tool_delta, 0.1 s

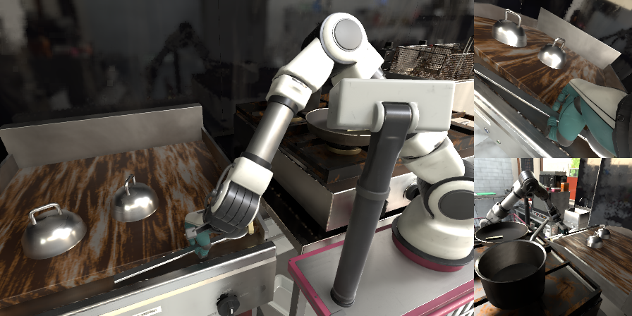R -107 492 456, -13 99 -4, -54 -3 84, 6, tips 18 32 107, 18 60 108, 7 45 63, -10 43 56. Camera 497, 0 46 89, 100 1 0

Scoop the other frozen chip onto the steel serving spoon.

R498490499500500500494t501510495i502490495m500500500r500500500
